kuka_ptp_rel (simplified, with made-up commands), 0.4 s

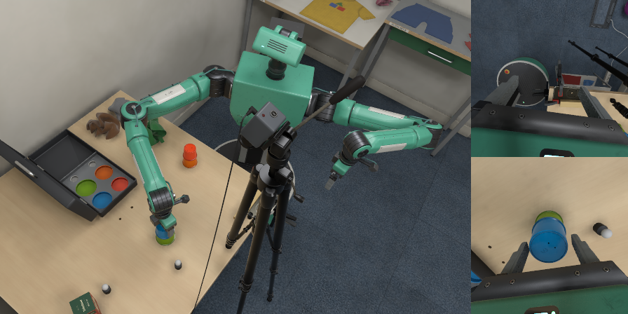R joints 95 39 -97 78 -86 87 -105, 696 -278 109, 0 -1 -100, 61 80 -1, 78. L joints 131 68 -104 125 -63 101 -60, 408 319 291, -1 -1 -100, 89 -46 0, 110. Torso joints 472. Base. Camera 1243 -15 1418, -58 -4 -81, -22 97 11

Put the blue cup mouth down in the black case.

R: PTP_REL {A1 -0.11, A2 -0.03, A3 -0.04, A4 -0.11, A5 -0.02, A6 -0.04, A7 -0.09}
R: GRIP(74.8)
